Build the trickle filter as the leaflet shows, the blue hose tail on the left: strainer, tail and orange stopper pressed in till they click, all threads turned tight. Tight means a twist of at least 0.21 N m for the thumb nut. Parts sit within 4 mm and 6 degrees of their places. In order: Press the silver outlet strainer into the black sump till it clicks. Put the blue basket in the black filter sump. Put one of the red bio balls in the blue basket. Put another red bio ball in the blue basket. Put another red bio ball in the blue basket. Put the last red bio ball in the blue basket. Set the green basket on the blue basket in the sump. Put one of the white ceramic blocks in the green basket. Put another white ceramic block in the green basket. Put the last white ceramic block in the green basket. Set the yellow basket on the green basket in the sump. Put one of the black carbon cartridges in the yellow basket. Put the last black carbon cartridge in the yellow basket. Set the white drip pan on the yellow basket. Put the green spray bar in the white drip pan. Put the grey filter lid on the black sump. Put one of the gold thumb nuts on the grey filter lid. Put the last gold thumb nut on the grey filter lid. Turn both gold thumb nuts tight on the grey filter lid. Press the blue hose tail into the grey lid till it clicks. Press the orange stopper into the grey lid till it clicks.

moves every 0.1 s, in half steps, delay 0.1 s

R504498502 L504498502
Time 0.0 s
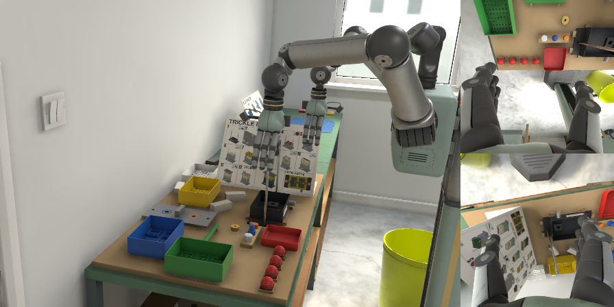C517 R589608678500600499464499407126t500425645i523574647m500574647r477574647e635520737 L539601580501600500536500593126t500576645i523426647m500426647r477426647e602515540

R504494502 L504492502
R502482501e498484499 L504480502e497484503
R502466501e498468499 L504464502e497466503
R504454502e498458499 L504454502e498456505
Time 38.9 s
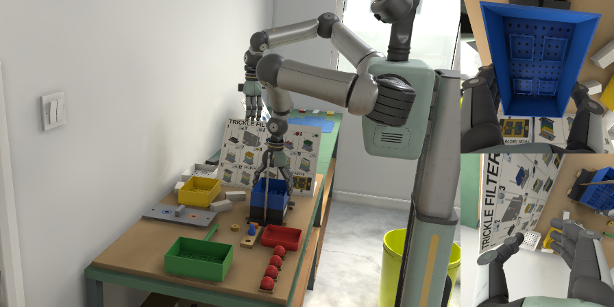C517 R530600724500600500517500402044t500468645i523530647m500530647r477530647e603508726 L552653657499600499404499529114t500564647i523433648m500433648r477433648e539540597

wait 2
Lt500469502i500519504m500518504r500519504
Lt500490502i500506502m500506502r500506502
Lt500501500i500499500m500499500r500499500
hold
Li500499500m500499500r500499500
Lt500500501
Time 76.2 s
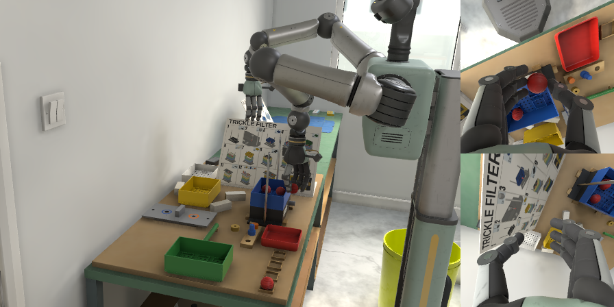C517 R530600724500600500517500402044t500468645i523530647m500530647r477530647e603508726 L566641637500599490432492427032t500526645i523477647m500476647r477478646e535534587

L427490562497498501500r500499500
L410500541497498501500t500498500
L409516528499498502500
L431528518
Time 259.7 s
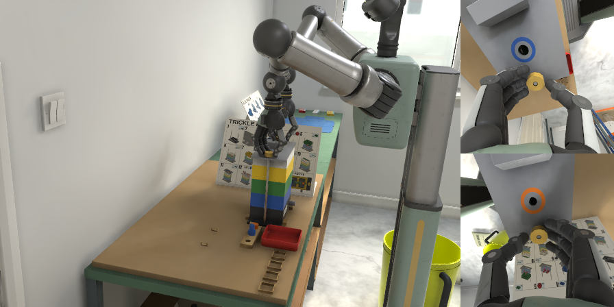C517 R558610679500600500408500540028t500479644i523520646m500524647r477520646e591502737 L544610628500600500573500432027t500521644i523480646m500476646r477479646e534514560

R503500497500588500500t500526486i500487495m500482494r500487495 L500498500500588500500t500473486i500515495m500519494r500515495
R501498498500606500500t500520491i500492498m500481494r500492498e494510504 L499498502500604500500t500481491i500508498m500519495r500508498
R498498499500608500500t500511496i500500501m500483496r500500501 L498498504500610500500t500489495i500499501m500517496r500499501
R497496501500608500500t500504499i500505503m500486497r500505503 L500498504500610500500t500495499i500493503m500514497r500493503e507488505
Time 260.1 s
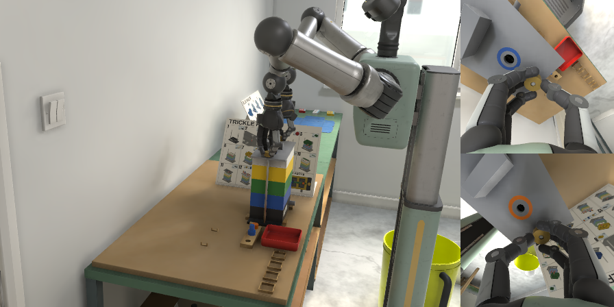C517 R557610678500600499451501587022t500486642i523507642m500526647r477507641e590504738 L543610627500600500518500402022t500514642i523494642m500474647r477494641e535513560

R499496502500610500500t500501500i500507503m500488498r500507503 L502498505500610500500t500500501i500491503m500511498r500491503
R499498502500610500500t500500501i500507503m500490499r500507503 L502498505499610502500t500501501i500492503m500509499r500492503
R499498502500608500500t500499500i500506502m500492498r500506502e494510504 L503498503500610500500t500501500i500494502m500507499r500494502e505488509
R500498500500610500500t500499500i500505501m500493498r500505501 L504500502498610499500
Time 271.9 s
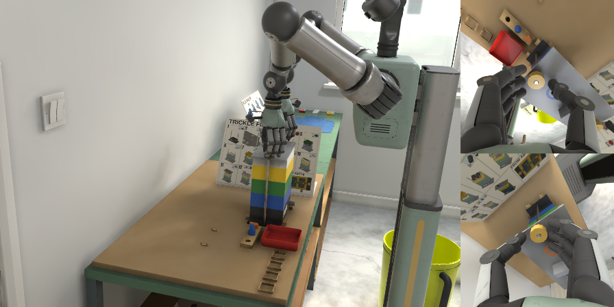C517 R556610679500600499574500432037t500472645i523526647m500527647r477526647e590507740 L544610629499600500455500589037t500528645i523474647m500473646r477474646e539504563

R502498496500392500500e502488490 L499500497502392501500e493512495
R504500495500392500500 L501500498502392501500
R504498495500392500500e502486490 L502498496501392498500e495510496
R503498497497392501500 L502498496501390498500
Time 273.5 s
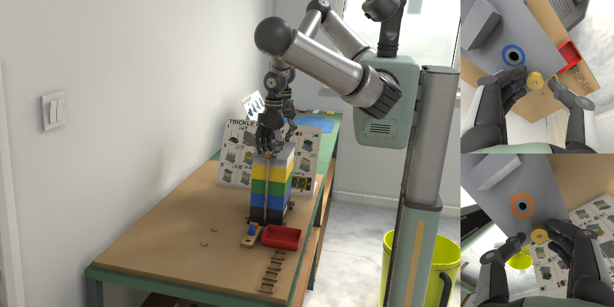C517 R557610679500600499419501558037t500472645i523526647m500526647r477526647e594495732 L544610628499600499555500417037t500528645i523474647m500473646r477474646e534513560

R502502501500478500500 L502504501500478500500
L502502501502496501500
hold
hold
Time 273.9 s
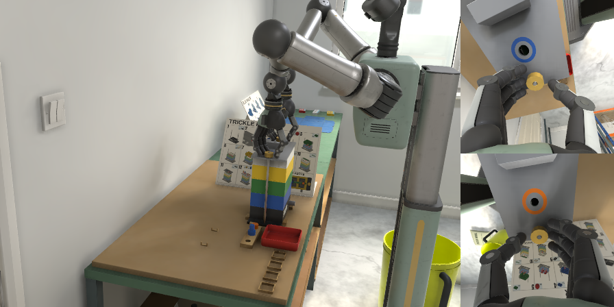C517 R557610679500600499406501534037t500472645i523526647m500526647r477526647e594494731 L544610628500600500576500435037t500528645i523474647m500473646r477474646e534515559

R503500499t500503500i500498500m500498500r500498500 L503498499498500499500t500498500i500502500m500501500r500501500
Rt500506500i500495500m500494500r500495500 Lt500495500i500506500m500505500r500505500
R502500501500506500500 L502498501499506502500
R502500501500518500500t500505500i500495500m500499500r500495500 L502498501499518502500t500495500e502492505
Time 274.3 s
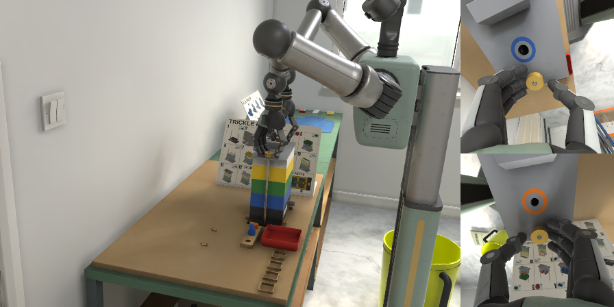C517 R557610679500600499406501535032t500475645i523523647m500524647r477523647e594495731 L544610628500600499576500435033t500525645i523477647m500475646r477476646e534515560

R503498499500552500500t500508497i500497499m500496498r500497499 L503498499500552500500t500497499i500502499m500501500r500501500
R503498497500588500500t500517493i500493498m500491497r500493498e494508504 L503498499500588500500t500488495i500506497m500506498r500505498
R502498496500606500500t500519491i500492497m500488496r500492497 L501498498500606500500t500479491i500511496m500512496r500510497
R502498496502606501500t500511495i500496498m500491497r500496498 L500498500498608499500t500479490i500511496m500514495r500511496e505488504
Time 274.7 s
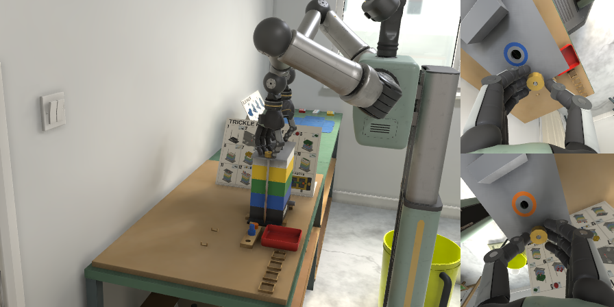C517 R557610679500600499432501574024t500482643i523518645m500523647r477518645e593496732 L544610628499600499537500407026t500520643i523482645m500476647r477480646e534513560

R501498498502606501500t500509498i500498500m500489498r500498500 L499498502498608499500t500481493i500509498m500515496r500509498
R500498500500610500500t500507498 L500498504500610500500t500485494i500504499r500504499
R499498502498610499500m500487497e492514508 L500498504500610500500t500489496i500500501m500513497r500500501e504488506
R499498502500608500500t500506498m500489497 L502498505500608500500t500493498i500497502m500511498r500497502
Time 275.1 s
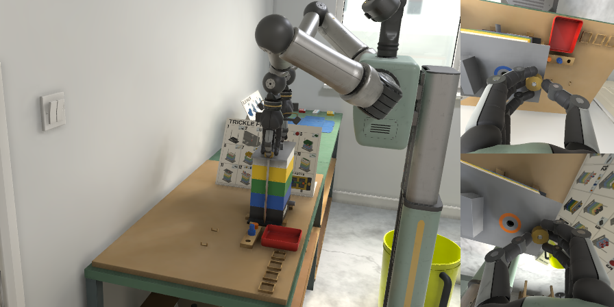C517 R557610678500600499507501600024t500483644i523515645m500525647r477515645e592499734 L543610628499600499458499409023t500516643i523492643m500475647r477490643e536510560

R501498503500608500500t500504499i500501500m500490498r500501500 L504498506500608500500t500497499i500495502m500509498r500495502
R502498501500610500500t500502500i500502501m500492499r500502501 L504498506498610499500t500498500i500494502m500507499r500494502e504490511
R501498503500608500500t500501500i500503501r500503501 L504498506498608499500t500499500m500506499
R501498503500610500500t500501500m500493499e494512504 L505498504500610500500t500500501i500496501m500505499r500496501
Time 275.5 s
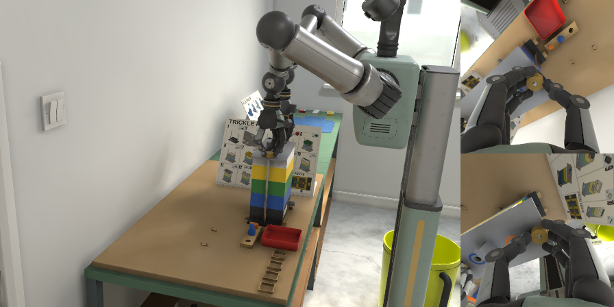C517 R556610679500600499570500571024t500482644i523515645m500524647r477515645e591502736 L543610628500600499409499458024t500518644i523488645m500476647r477486645e536509561

R502500501500608500500t500501500i500502501r500502501 L505500502500608500500i500497501m500504499r500497501
R500500500500608500500t500501500i500502501r500502501 L504500502500610500500t500500499i500497501m500503499r500497501e507486509
R501500503501610498500m500495499 L504498502500610500500t500499500m500502500
R501500503501610498500t500500499e495514507 L504498502500610500500t500500499m500501500
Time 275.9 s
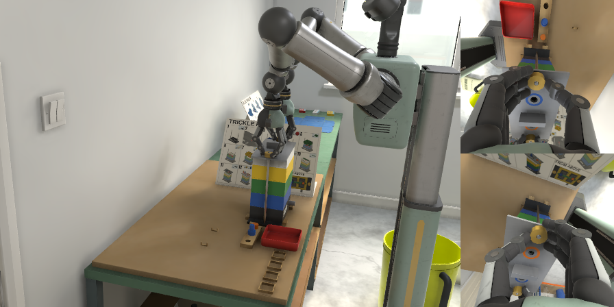C517 R556610679500600499599500488025t500480645i523518646m500523648r477518646e590506739 L543610629500600499411500546025t500521645i523484646m500478647r477481646e538506563

R502500501502610501500i500501500r500501500 L504498500500608500500
R502498501502608501500 L503498499500608500500
R504498502500608500500t500501500e498512510 L503498499500608500500t500497499m500502499e508486508
R503500503500608500500t500501500m500496499 L504500500500608500500t500494499i500502500m500504499r500502500
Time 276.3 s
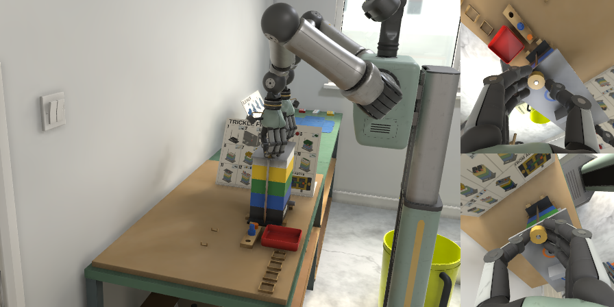C517 R556610680500600500567500426026t500479645i523519647m500523648r477519647e589508740 L544610630500600500464500593027t500521645i523483646m500477647r477481646e539504563

R504500502500606500500 L504500500500608500500t500491497i500503499m500506498r500503499
R504498502500608500500e498512505 L504498500500608500500
R504498500500608500500 L503498497500606500500t500494498m500506499
R504498500500610500500 L503498497500610500500t500497499m500506499e511486505
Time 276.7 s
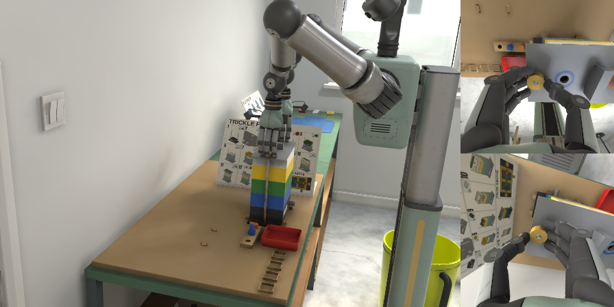C517 R557610680500600499482499402026t500479645i523519647m500523648r477519647e589511742 L544610630500600499551500586024t500518644i523485645m500477647r477483646e540501565

R504500500500610500500 L502498496500610500500t500499500i500499501m500505499r500499500
R504498500500610500500e496512500 L502498496500608500500m500504499
R504498500501608498500 L501498498500608500500t500499500i500498501r500498501
R505500498501600498500 L503498499500600500500t500499500
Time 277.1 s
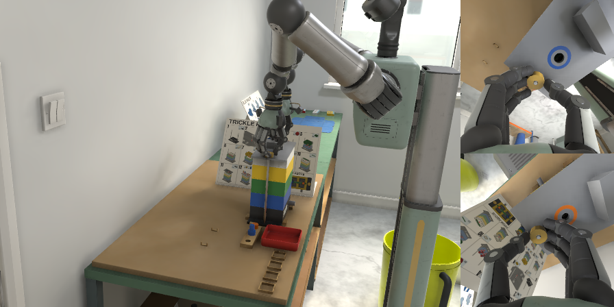C517 R557610680500600499421499438026t500479645i523519647m500523648r477519647e588513743 L544610629500600499595500531025t500519644i523485646m500477647r477483646e542499565

R503500497500564500500e496504498 L503498499500564500500t500499500
R504498500500522500500 L503498499500522500500t500499500m500503499r500499500
R504498500 L504498500500504500500t500499500i500499500
hold
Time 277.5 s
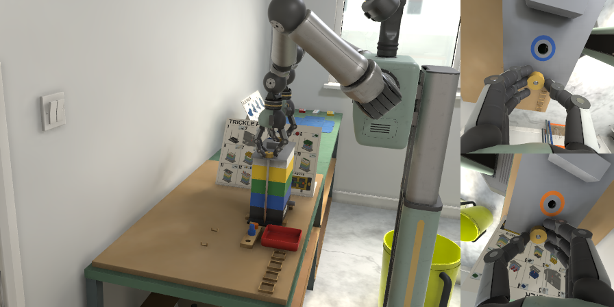C517 R557610680500600499402500481026t500479645i523519647m500523648r477519647e588514743 L544610629500600499599500483025t500520645i523484646m500477647r477481646e543498565

Lt500499500
Lm500503500
Lt500500499
L504500500
R504500502
hold
Lt500497500i500501500m500505499r500501500
R504498500 Lt500495499i500502499m500506498r500502499
R504498500500498500500m500498499 L504498500500498500500t500496499
R504500502500492500500t500499500m500499500 L504498500500492500500t500501500i500497500m500502499r500498500
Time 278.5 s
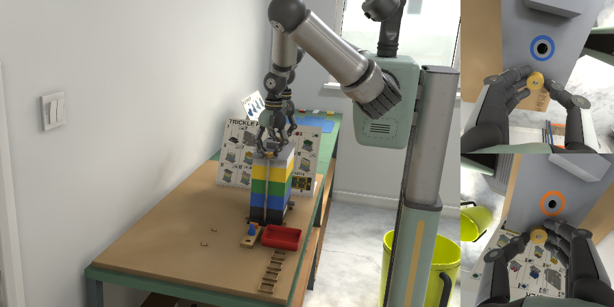C517 R557610680501600499402500481027t500479645i523519647m500523648r477519647e588514743 L544610629500600499599500483025t500519644i523484646m500476647r477482646e543498565

R504498502500484500500i500501500m500501500r500501500 L504498502500466500500t500507501i500491501m500499500r500493501e500500504
R504496500500478500500 L504498502500426500500t500509501i500490501m500498500r500492501
R503496499500474500500t500498500i500502500m500501500r500502500 L504496502500398500500
R501496498499472502500t500498500i500502500m500501500r500502500 L502496501502390501500m500499499e494510499
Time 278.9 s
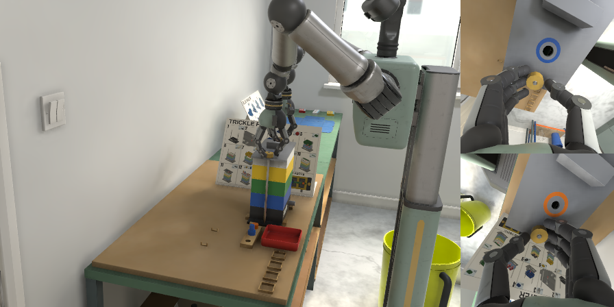C517 R558610680501600499405500468030t500478645i523520647m500526648r477520647e588514743 L545610629500600499598500522033t500524645i523477646m500474647r477476646e542499565

R500496500499474502500t500495500i500506500m500504499r500506500 L501496503501390503500
R502498501502474501500t500495500m500503499 L501498503499388502500
R502500501500472500500m500501499 L501500503500386500500
R501500498500472500500m500499500 L499500502502388501500e491514496
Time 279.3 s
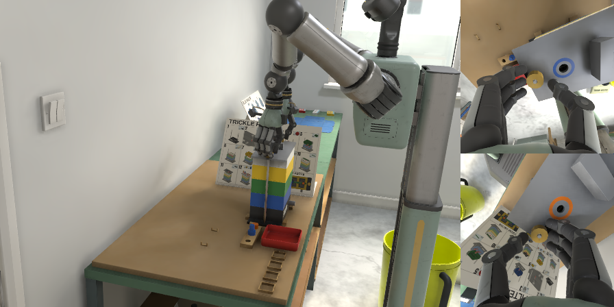C517 R558610680500600499414500449036t500474645i523525647m500528647r477525647e589513743 L545610630500600499549501587036t500527645i523474647m500473646r477475647e540502565

R501498498500474500500m500498500 L498498499500390500500
R503498499500472500500 L500498500500388500500e493510497
R502498501500472500500 L501498498502390501500
R502498501500474500500 L501498498502388501500
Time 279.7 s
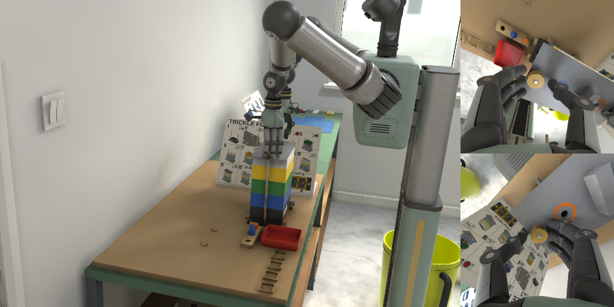C517 R557610680501600499426500432036t500473645i523526647m500527647r477526647e589513743 L544610630500600499469500595036t500527645i523474647m500473646r477474647e539504563

R501498498500474500500e500492496 L501500498500388500500e494510499
R501500498500472500500 L499500497500388500500
R502500501500472500500 L498498499500390500500
R502498501499474502500 L501498498500390500500e494512499
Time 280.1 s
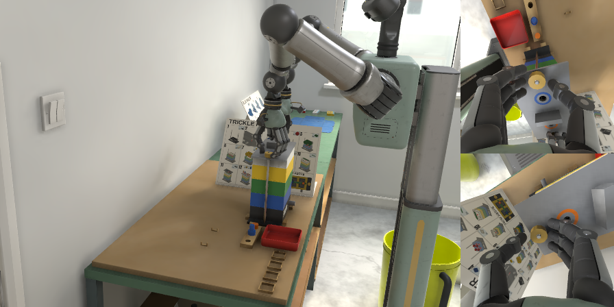C517 R557610680501600499442500419036t500473645i523526647m500526647r477526647e589512743 L543610629500600500408500540036t500527645i523474647m500473646r477474647e537507562

R500498500499474502500 L502500496500390500500
R503498499500472500500 L503498497499388502500
R503498499500474500500 L503498497500390500500e496508500
R500498500500474500500 L503500497502390501500
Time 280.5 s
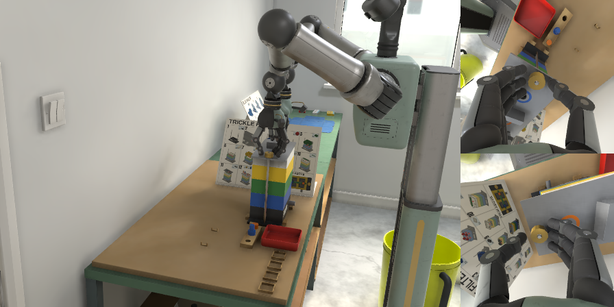C517 R557610680501600499457499410036t500473645i523526647m500526647r477526647e589511743 L543610629499600499405499469036t500527645i523474647m500473646r477474647e536509562

R500500500500478500500 L503500497500414500500
R503502499 L503502499500458500500
R503504499 L503502499
L503502499
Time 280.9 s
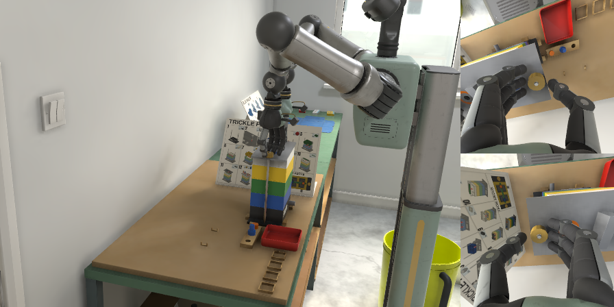C517 R557610680501600499471499404036t500473645i523526647m500526647r477526647e589511743 L543610629500600499439499421036t500527645i523474647m500473646r477474647e536510561

hold
hold
hold
R503496499502500501500t500504500i500496500m500496500r500496500 L501498498t500496500i500504500m500503500r500503500
Rt500505500i500495500m500494500r500495500 L498500499502500501500t500495500i500505500m500504500r500505500
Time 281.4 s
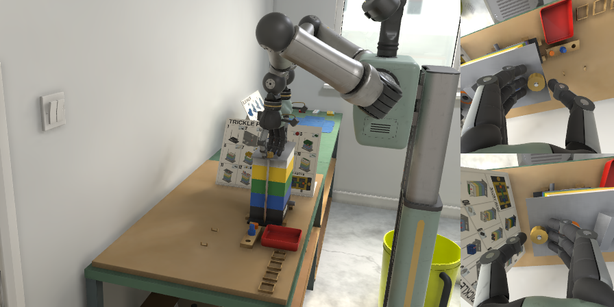C517 R557610680501600499471500404035t500473645i523525647m500526647r477525647e589511742 L543611628500600499439499421036t500527645i523475647m500474646r477475647e535510561

Rt500505500i500495500r500495500 Lt500495500i500505500m500504500
Rt500503499i500499500m500497499r500499500 L501498498t500496500i500504500m500504500r500504500
R502498501500506500500t500513495i500495498m500493497r500495498 L501498498500506500500t500497499i500501500m500501500r500501500
R504498502500512500500t500521490i500490496m500487495r500490496 L502498501500518500500t500489496i500505498m500506498r500505498
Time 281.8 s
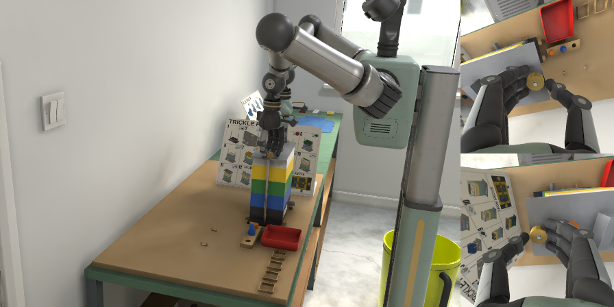C517 R557610680500600500469500405027t500479644i523521646m500523647r477521646e588511742 L543611628499600500438500422029t500522645i523480647m500476647r477480647e535511560

R504498502501520503500t500520490i500490496r500490496 L502500501500554500500t500481492i500509497m500511497r500509497e503492503
R503498499501526503500t500515494i500492498m500485496r500492498 L502498501500592500500t500482492i500509497m500511497r500509497
R502498496500528500500t500512496 L502498501499608502500t500488496i500506499
R502496496500530500500t500511497i500499501r500499501e499498497 L503498503499612502500t500491497i500502500r500502500e505488509
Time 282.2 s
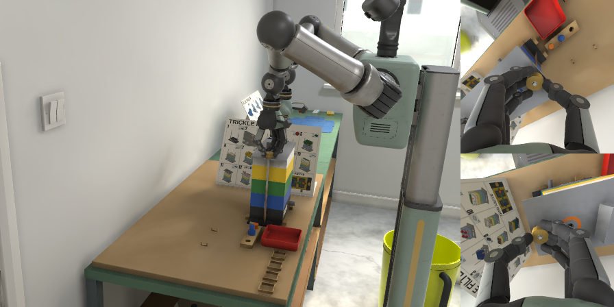C517 R557610680500600500453500412022t500484642i523511643m500524647r477511643e588512742 L542611629500600500405500468023t500516643i523488644m500476646r477488644e536509561

R503498497500530500500t500510497i500501501m500487497r500501501 L505498502499614502500t500494498i500499501m500509498r500498501
R503498497500530500500t500507498i500503501m500489497r500503501 L505498502500614500500t500496499i500497501m500507499r500496502
R501498498500530500500t500503500i500504502m500490498r500504502 L504498500500612500500t500498499i500496501m500506499e506488507
R501498498500530500500t500501500i500505502m500492498r500505502 L504498500499614502500t500499500i500496501m500504499r500496501
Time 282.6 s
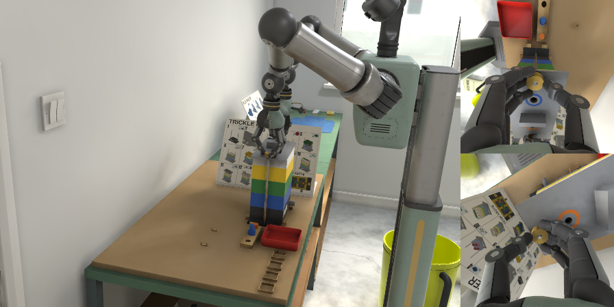C517 R557610680500600500437500422023t500483643i523512644m500524647r477512644e589512742 L543611630500600500408500540023t500518644i523487645m500476647r477486645e537507562

R503498499500530500500t500499500i500505501m500493498r500505501 L506498501499614502500t500501500i500496501m500504499r500497501
R503500499500530500500i500504501r500504501 L504498500499612502500r500497501e507490505
R503500499500528500500t500499500m500494499 L504498500500612500500
R504500500500528500500i500502501m500495499r500502501 L504498500500612500500t500497499r500499500e508488506
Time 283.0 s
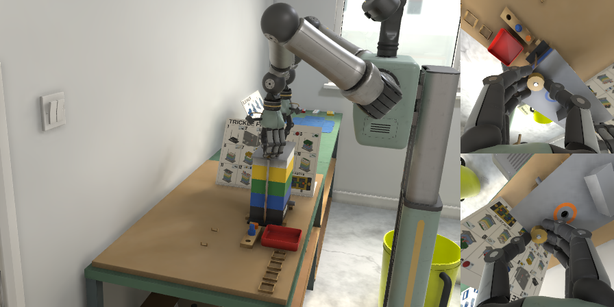C517 R557610680500600500421500438025t500481644i523517646m500523647r477517646e588513743 L543611629500600500469500595025t500520644i523483646m500477647r477483646e538504563

R504498500500530500500t500502500i500501500m500494499r500501500 L504498500499612502500t500495498i500501500m500504499r500501499
R504498500502530501500 L505498498499612502500t500493498m500505499r500502499
R504500500502528501500 L505498498500612500500i500502500e507490503
R504500500499528502500e502498501 L504498495500612500500t500493498m500506499r500502500
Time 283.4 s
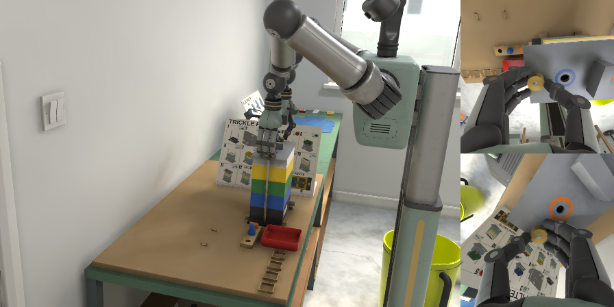C517 R558610680500600500409500459025t500481644i523518646m500523647r477518646e588514743 L544611629500600500559500580024t500519644i523484646m500477647r477483645e541501564

R504498502499530502500t500500499m500495498 L504498495500612500500
R504498502500530500500t500499500m500495499 L504498495499612502500t500494498
R503500499500530500500i500501500r500501500 L502498496499614502500t500496499i500499500m500505499r500499500e509488504
R503500499500526500500t500501500r500500501 L502498496500604500500t500497499m500504499
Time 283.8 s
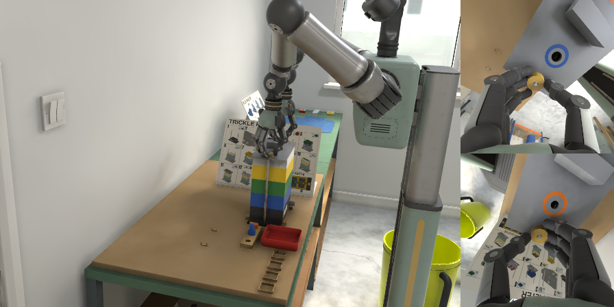C517 R558610680500600500402500481026t500480644i523518646m500523647r477518646e588514743 L544611629500600500600500509024t500519644i523485646m500477647r477485645e542499565

R504498500500516500500t500505499i500498500m500493499r500498500 L502498496500566500500t500498500i500498501r500498501
Rt500506498m500493498 L502498496500524500500t500499500m500503500r500498501
Li500498501r500498501
Rt500503499 Lt500499500m500502499
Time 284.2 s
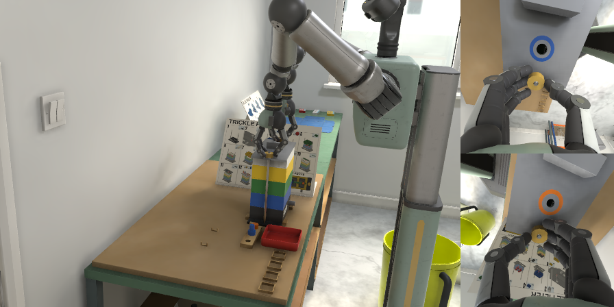C517 R558610680500600499401500488024t500482644i523517646m500523647r477517646e588514743 L544611629500600500598500480026t500520645i523483647m500477647r477482646e543498565

Rt500502500m500495499 Lt500499500i500499500m500502499
R501498503500496500500t500501500m500498500 L504498502500494500500t500499500i500500499m500501500
R502498505500484500500t500499500i500501500m500500501r500501500 L502498505500484500500t500500499i500501500m500499500
R499498508500450500500i500502500m500501500 L501498507500450500500t500501500i500499500
R497498507500416500500t500499500r500502500e502490496 L500498509500414500500m500499500r500499500e493506506
